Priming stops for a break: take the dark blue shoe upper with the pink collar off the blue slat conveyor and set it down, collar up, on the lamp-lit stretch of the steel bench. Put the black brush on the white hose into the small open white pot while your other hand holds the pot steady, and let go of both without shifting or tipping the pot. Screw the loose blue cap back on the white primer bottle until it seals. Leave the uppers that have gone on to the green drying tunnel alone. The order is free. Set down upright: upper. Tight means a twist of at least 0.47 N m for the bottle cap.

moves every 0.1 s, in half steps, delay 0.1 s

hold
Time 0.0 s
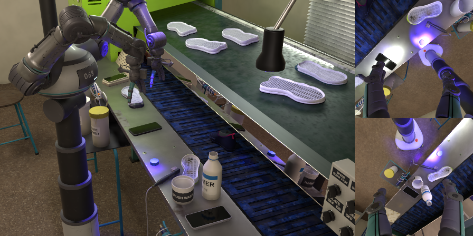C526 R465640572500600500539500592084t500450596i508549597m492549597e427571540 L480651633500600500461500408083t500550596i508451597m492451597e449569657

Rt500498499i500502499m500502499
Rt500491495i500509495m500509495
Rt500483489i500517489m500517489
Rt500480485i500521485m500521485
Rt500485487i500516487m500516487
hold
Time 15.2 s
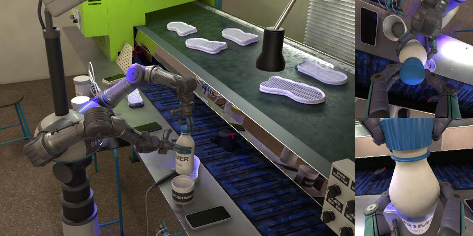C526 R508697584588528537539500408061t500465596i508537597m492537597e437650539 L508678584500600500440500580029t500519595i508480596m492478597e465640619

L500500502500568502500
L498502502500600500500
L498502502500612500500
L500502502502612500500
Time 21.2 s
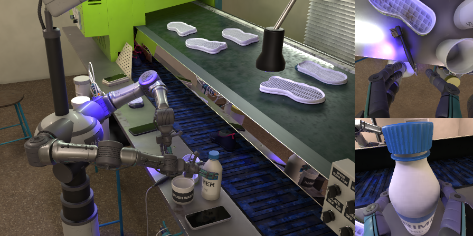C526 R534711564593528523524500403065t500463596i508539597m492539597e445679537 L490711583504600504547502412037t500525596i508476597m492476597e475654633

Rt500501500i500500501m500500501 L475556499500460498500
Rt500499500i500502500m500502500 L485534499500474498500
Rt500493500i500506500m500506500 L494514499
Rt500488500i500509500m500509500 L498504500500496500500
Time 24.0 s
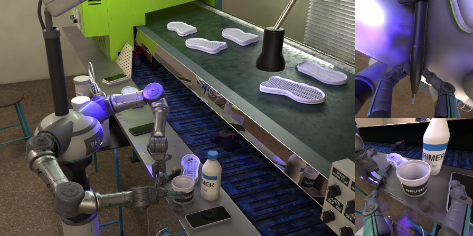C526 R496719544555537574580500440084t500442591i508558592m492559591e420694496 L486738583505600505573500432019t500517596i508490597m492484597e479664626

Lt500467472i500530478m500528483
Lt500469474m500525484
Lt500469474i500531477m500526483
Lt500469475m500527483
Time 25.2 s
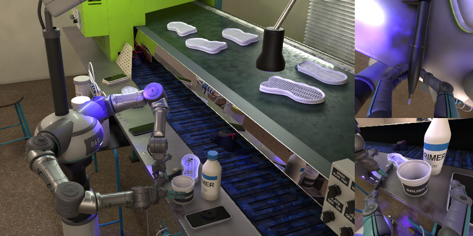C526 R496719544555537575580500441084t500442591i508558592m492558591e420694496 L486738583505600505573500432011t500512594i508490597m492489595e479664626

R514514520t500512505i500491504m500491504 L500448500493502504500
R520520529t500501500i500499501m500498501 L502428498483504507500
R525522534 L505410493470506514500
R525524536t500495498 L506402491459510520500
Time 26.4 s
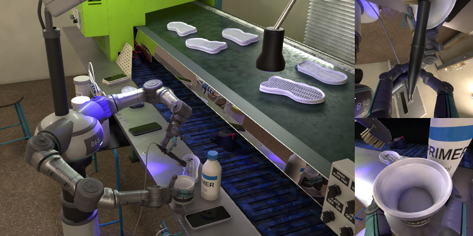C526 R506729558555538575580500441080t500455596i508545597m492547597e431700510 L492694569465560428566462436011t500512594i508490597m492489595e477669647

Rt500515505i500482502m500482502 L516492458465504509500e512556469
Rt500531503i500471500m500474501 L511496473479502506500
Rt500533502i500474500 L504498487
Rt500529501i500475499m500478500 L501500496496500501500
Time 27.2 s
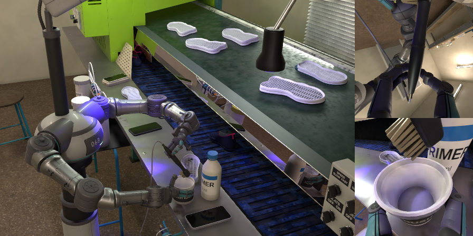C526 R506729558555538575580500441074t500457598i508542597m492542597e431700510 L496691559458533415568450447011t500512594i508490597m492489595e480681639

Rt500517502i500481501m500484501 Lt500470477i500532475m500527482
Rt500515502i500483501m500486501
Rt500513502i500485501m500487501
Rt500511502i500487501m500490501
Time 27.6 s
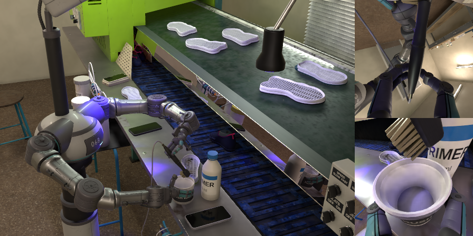C526 R506729558555538575580500441074t500456597i508541597m492542597e431700510 L496691559458533415568450447011t500512594i508490597m492489595e480681639

Rt500507502i500490501m500493501
Rt500504502i500493501m500495501 L498500500
Rt500502501i500494501m500496501 L498508500
Rt500502501i500495501m500497501 L498522500
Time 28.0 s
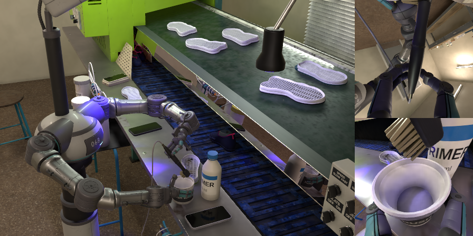C526 R506729558555538575580500441077t500453597i508541597m492541597e431700510 L495691559458533415568450447011t500512594i508490597m492489595e480681639

Rt500508502i500492501m500495501 L498542502500500502500e498534500
Rt500512503i500491501m500493501 L498558502
Rt500513503i500490501m500492501 L498568502500500502500e495546497
L498566502e495544495
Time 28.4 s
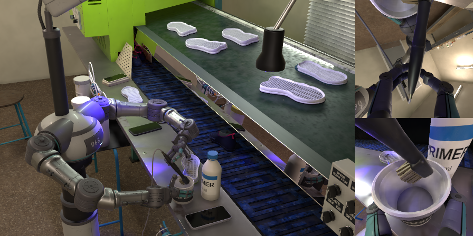C526 R506729558555538575580500441076t500454597i508541597m492542597e431700510 L495701559458533416569451447011t500512594i508490597m492489595e479687639

Rt500509502 L498556502
Rt500508502 L498542502
Rt500507502m500493501 L500526502
Rt500506502i500491501 L500514500
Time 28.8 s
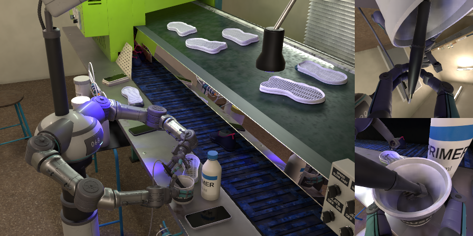C526 R506729558555538575580500441076t500455597i508541597m492541597e431700510 L495712559458533416569451447011t500512594i508490597m492489595e478694639

Rt500506502m500494501 L500506500
Rt500506502i500492501
Lt500470478i500532474
Rt500507502
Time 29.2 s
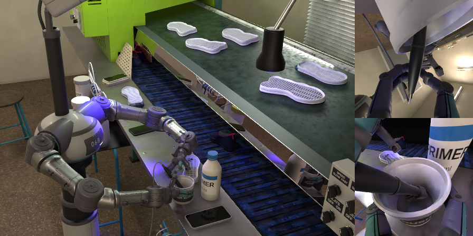C526 R506729558555538575580500441077t500454597i508541597m492541597e431700510 L495714559458533416569451447011t500512594i508490597m492489595e478695638

hold
hold
hold
hold
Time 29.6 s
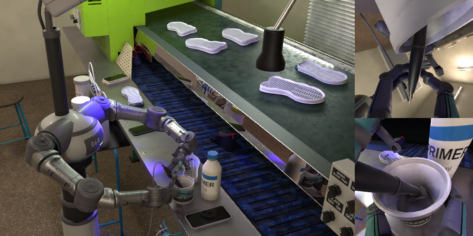C526 R506729558555538575580500441076t500454597i508541597m492541597e431700510 L495714559458533416569451447011t500512594i508490597m492490595e478695638

hold
hold
hold
Lt500471481i500529478m500525484
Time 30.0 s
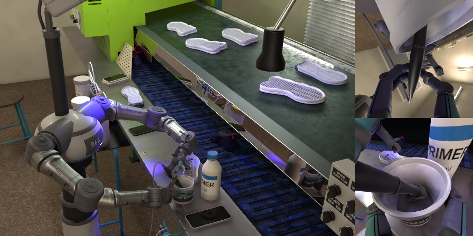C526 R506729558555538575580500441076t500454597i508541597m492541597e431700510 L495714559458533416569451447011t500512594i508490597m492490595e478695638

Lt500485494i500516493m500513495
Lt500500499i500500501m500500501
Lt500500499i500499500m500499500
Lt500500499
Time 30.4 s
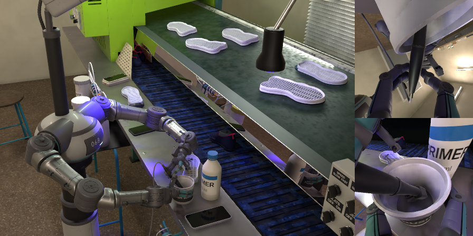C526 R506729558555538575580500441076t500454597i508541597m492541597e431700510 L495714559458533416569451447015t500515595i508489598m492488596e478695638

Li500500499m500499499
Lt500501500i500499499m500499499
Lt500505500i500494499m500494500
Lt500510501i500488499m500492501
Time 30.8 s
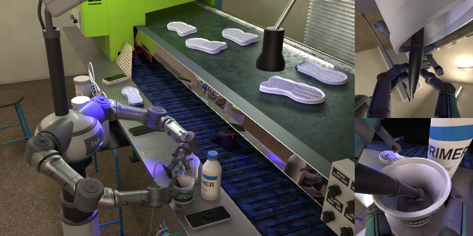C526 R506729558555538575580500441076t500454597i508541597m492541597e431700510 L495714559458533416569451447018t500516595i508487597m492487595e478695638

Lt500508501i500490500
Lt500504501i500495500m500495501
hold
hold
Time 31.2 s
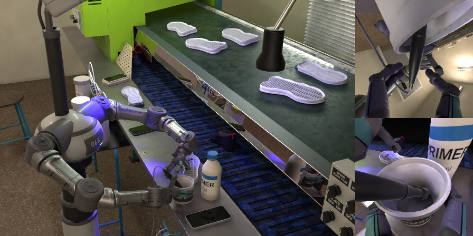C526 R506729558555538575580500441076t500454597i508541597m492541597e431700510 L495714559458533416569451447034t500524596i508478596m492479597e478695638

Lt500499500
hold
hold
hold
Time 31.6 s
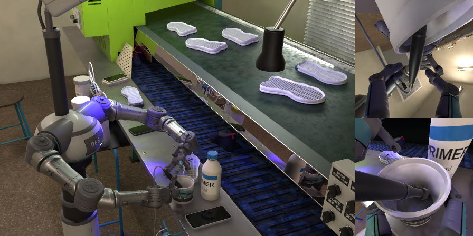C526 R506729558555538575580500441076t500454597i508541597m492541597e431700510 L495714559458533416569451447034t500523596i508478596m492478597e478695638

hold
hold
Ri500491501
hold
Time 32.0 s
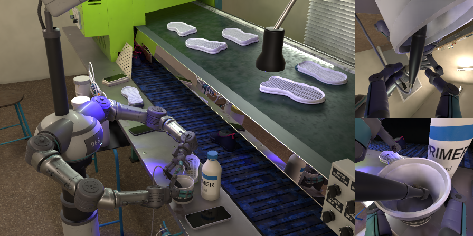C526 R506729558555538575580500441076t500454597i508541597m492541597e431700510 L495714559458533416569451447034t500523596i508478596m492478597e478695638

L504496507
L508492521
L518486537502498502500
Rt500505501i500492501 L523480555506496499500t500501500i500499500m500499500
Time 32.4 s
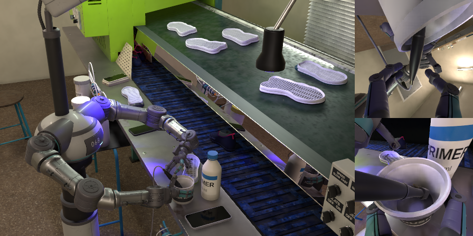C526 R506729558555537575580500441076t500454597i508541597m492541597e431700510 L497713562458533416569451446034t500523596i508478596m492478597e478694640

Rt500502501i500496501m500497501 L529476572512488498500t500504500i500496500m500495500
Rt500500501i500501500m500501500 L529476584521480494500t500508500i500492500m500492500
Rt500499500 L531476596531470492500t500510500i500490500m500489500
Ri500501500m500501500 L531478606537460491500t500511500i500489500m500488500
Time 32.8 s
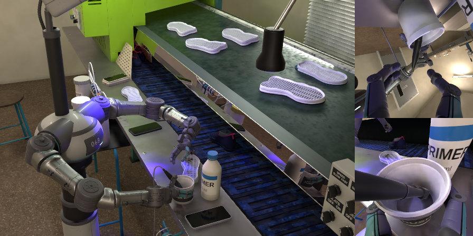C526 R506729558555537575581500441079t500452597i508542597m492542597e431700510 L503708578469544416574455449044t500528596i508473597m492473597e476689650

Ri500501500m500501500 L532478610538454488500t500512500i500488500m500488500
Rt500498500i500502500m500502500 L533476612538450486500t500512500i500488500m500488500
Rt500495498i500506500m500506500 L533476612536450485500t500512500i500488500m500489500
R498498498t500492495i500511497m500510497 L532478610534448485500t500510500i500490500m500491500
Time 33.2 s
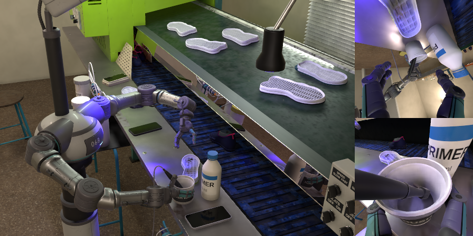C526 R506729558555537575581500441083t500450596i508544596m492545597e431700510 L511704602501568427585460465073t500542596i508458597m492458597e467680666

R489492486t500491495i500511496m500510496 L532478610531448484500
R478482470t500494497 L532478610531448482500i500498500
R467472456t500498499 L532478610529446482500m500499500
R459468449t500501500 L532478610526446478500
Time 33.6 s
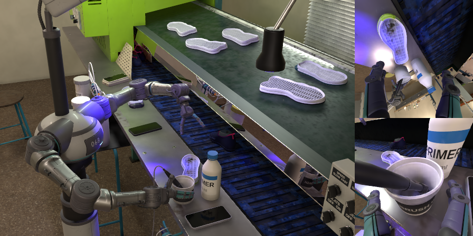C526 R503726554555538575580500441084t500442592i508555593m492555593e429699506 L518699626535580451589455489083t500550596i508450597m492451597e458677675

R456464444 L532480610526446476500
R456462444 L534480609524446475500
R456456445 L534480609523446473500
R459448447 L534480609520448469500
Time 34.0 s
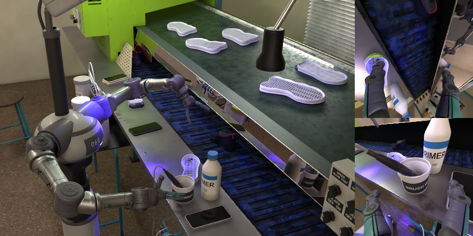C526 R494719542555538575580500441084t500443592i508556593m492556593e419693495 L526695650562577485579440514083t500551596i508451597m492450597e452677679

R462438451e453472469 L530482600518452470500
R464428454 L528484588515458475500
R469428459 L521490565512470479500
R473436465 L513494542507482486500
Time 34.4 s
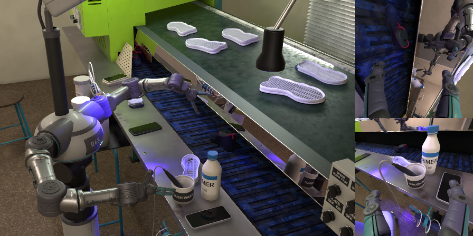C526 R486705532555538575580500441084t500443592i508556593m492556593e409687488 L532691670576563516558423529083t500551596i508451597m492450597e449678681

R479452476 L506496521505490493500
R487468484
R495484493
R497494496
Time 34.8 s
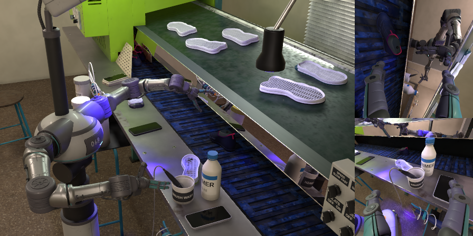C526 R482696527555538575581500441084t500443592i508556593m492556593e404681486 L534691675577559523552420530083t500551596i508451597m492450597e449678681

hold
hold
hold
R500504500e500508500 L500504500e500506500
R500516500e500520500 L500516500e500516500
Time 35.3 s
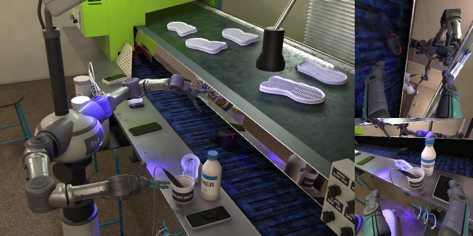C526 R482696527555537575580500441084t500443592i508556593m492556593e404681486 L533691674577559523552420530083t500551596i508451597m492450597e449678681

R500530500e500532500 L500530500e498530500
R500544500e500540500 L498542500e498538500
R500550500e500544500 L498550500e496542501
R500546500e500542500 L500546500e498540500
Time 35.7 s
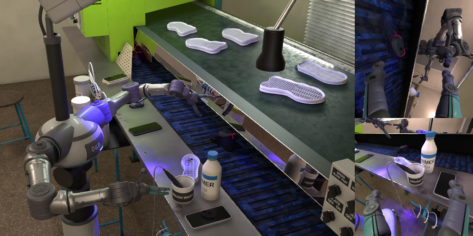C526 R482703527555537575581500441084t500443592i508556593m492556593e404687486 L533698675577559523552420530083t500551596i508451597m492450597e448684681

R500538500e500538500 L500538500e500538500
R500536500e500538500 L500536500e500538500
R500538500e500538500 L500538500e500538500
R500536500e500538500 L500536500e500538500
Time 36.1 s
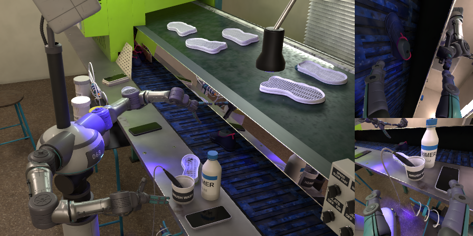C526 R482712527555537575581500441084t500443592i508556593m492556593e404696486 L533707675577559523552420530083t500551596i508451597m492450597e448692681

R500536500e500538500 L500534500e500538500
R500538500e500538500 L500536500e500538500
R500536500e500536500 L500536500e500538500
R500536500e500538500 L500538500e500538500
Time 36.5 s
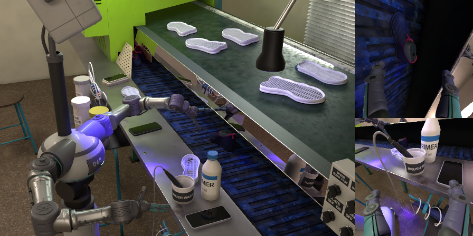C526 R482720527555537575581500441084t500443592i508556593m492556593e404704486 L533715675577559523552420530083t500551596i508451597m492450597e448700681

R498536500e500538500 L500536500e500538500
R498528500e500534500 L500528500e502538500
R500514500e500522500 Le502526500
L498502500
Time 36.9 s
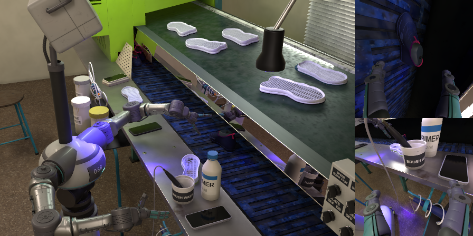C526 R482727527555538575581500441084t500443592i508556593m492556593e404712486 L534722675577559523552420529083t500551596i508451597m492450597e449708681

hold
hold
hold
L509508502t500498500i500501500m500501500
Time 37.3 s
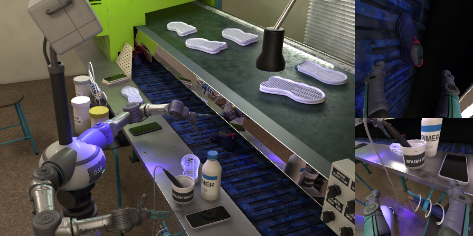C526 R482727527555537575580500441084t500443592i508556593m492556593e404713486 L533722675577559523552420530083t500551596i508451597m492450597e449710681

L522518506t500496501i500502501m500503501
L539532511498498500500t500487504i500510503m500510503
L554544516t500499500i500501500m500501500
L563552518498498500500t500491502i500507502m500506502
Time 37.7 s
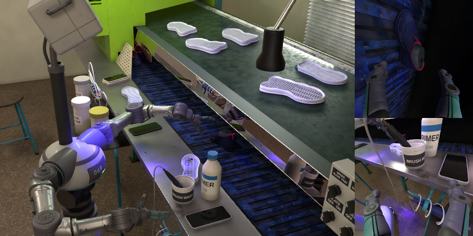C526 R482727527555537575580500441084t500443592i508556593m492556593e404713486 L539727676577559523552420531076t500543598i508456599m492456599e452709679

L563552518498498500500t500505498i500496498m500496498
L556546515t500499500i500501500m500500499
L548538515498500500500t500506498i500496498m500497498
Re500500502 L539532513e544520453
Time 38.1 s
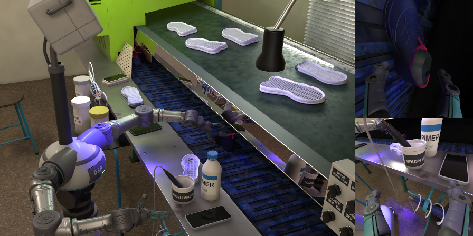C526 R482727527555537575580500441084t500443592i508556593m492556593e404713486 L552737680577560523552421532077t500544598i508456598m492455598e462710671

L533524512t500501498i500499499m500499499
L522518508t500496499i500503499m500503499
L513510505i500504500m500504500
Lt500496500i500504500m500505500
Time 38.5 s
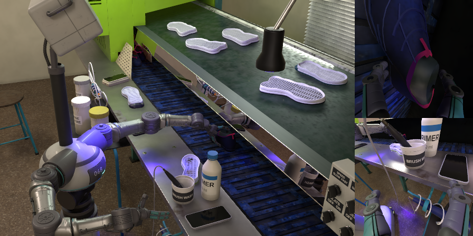C526 R482727527555537575580500441084t500443592i508556593m492556593e404713486 L558742682577560523552421533076t500544596i508456597m492456597e470713662

Lt500501500i500505500m500505500
L500498500m500505500
Li500499500m500505500
Lt500499500i500501500m500501500
L500498500t500491502i500507501m500506501
Lt500490502i500508501m500506501
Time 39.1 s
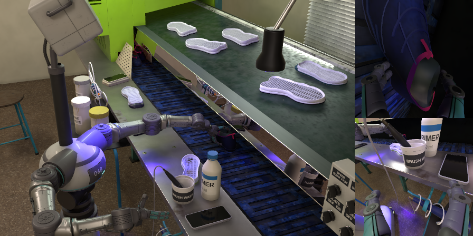C526 R482727527555537575580500441084t500443592i508556593m492556593e404713486 L559742682577560523552421533071t500543596i508460597m492462597e472714660

L500498500t500490501i500509501m500508501
L500498500t500489501i500509501m500509501
L500496500t500488501i500510501m500510501
Lt500487501i500511501m500511500
Lt500486500i500512500m500511499
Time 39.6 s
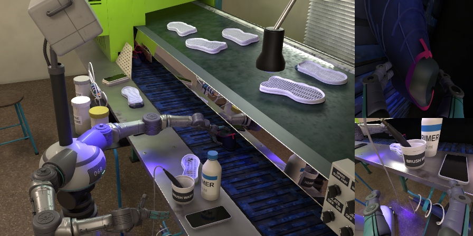C526 R482727527555537575581500441084t500443592i508556593m492556593e404713486 L559742682577560523552421533066t500540597i508462597m492464597e472713659

Lt500485500i500512500m500512499
Lt500483499i500513499m500512499
Lt500481499i500515499m500513499
Lt500480498i500516499m500515499
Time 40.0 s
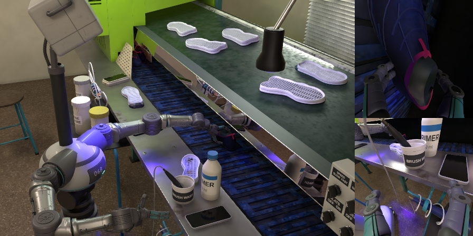C526 R482727527555537575580500441084t500443592i508556593m492556593e404713486 L559742682577560523552421533060t500538597i508465597m492468597e472713659

Lt500479498i500517499m500516499
hold
Lt500478497i500519498m500517498
Lt500477497i500519498m500517498
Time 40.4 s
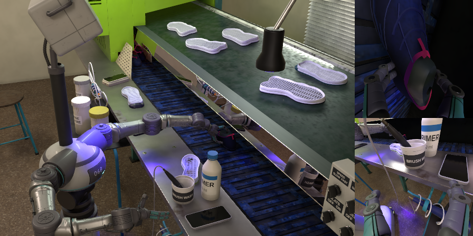C526 R482727527555537575581500441084t500443592i508556593m492556593e404713486 L559742682577560523552421533056t500535596i508467597m492469597e472713659

Lt500476497i500519498m500518498
Lt500476496i500520497m500518497
Lt500475496i500520497m500519497
Lt500474495i500521497m500519496
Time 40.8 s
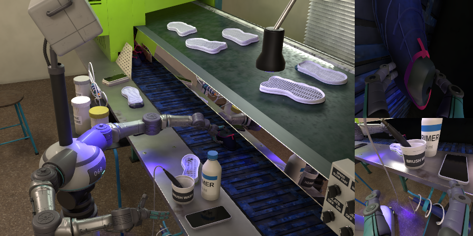C526 R482727527555537575581500441084t500443592i508556593m492556593e404713486 L559742682577560523552421533053t500534596i508469597m492471597e472713659

Lt500473495i500521497m500520496
Lt500472494i500522496m500520496
Lt500471494i500523496m500521496
Lt500471493i500524495m500522495
Lt500470492i500525495m500523495
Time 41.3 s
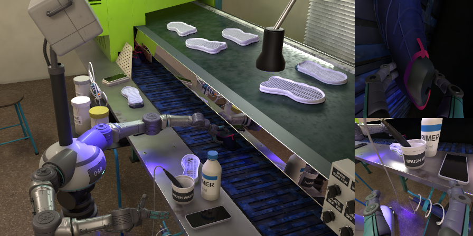C526 R482727527555537575581500441084t500443592i508556593m492556593e404713486 L559742682577560523552421533050t500532596i508469597m492472597e472713659

hold
Lt500469491i500526494m500525494
L496494499t500468490i500527493m500525493
L489490496
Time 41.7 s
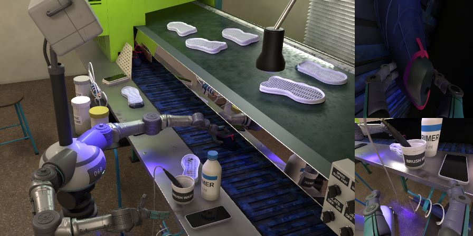C526 R482727527555537575581500441084t500443592i508556593m492556593e404713486 L559742682577560523552421533049t500531596i508470597m492472597e472713659

L480480492t500463485i500534489m500532489
L471472489t500463484i500535488m500533488
L469470490t500463484m500534487
L473472489t500463483i500537486m500535486
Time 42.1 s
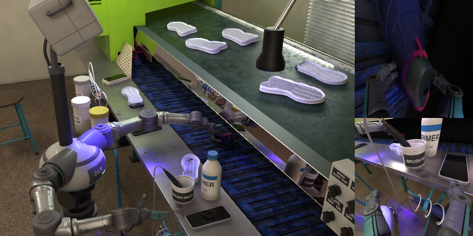C526 R482727527555537575581500441084t500443592i508556593m492556593e404713486 L555738680577560523552421533046t500529595i508470597m492472597e467711667

L480480492
L487488496t500463482i500538485m500536485
L495492497t500462481m500537484
Li500539484
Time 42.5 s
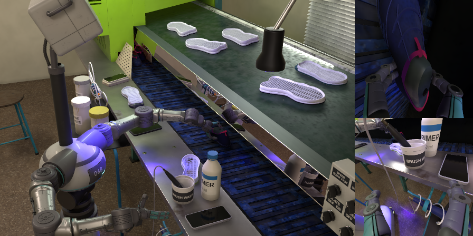C526 R482727527555538575581500441084t500443592i508556593m492556593e404713486 L551734679577560523552421533045t500527595i508470597m492472597e462710671

hold
hold
L489490496
L476478491
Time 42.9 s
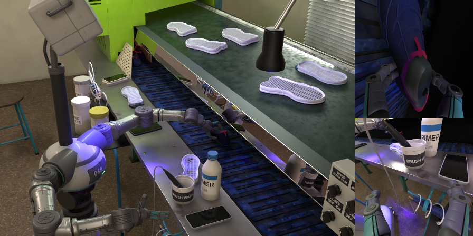C526 R482727527555538575581500441084t500443592i508556593m492556593e404713486 L551734679577560523552421533045t500527595i508470597m492472597e462710671

L454460483
L436446476
L423442471500504500500
L414448468500512502500e442502534
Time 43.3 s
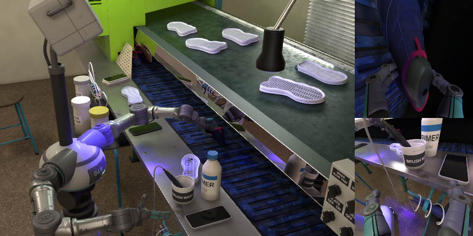C526 R482727527555538575581500441084t500443592i508556593m492556593e404713486 L542727675577560523552421533045t500527595i508470597m492472597e455709677

L406462468501526506500e434508536
Re500496498 L398476469500540508500e423512534
L390492469500552510500e414524529
L385502468500560512500e411528522
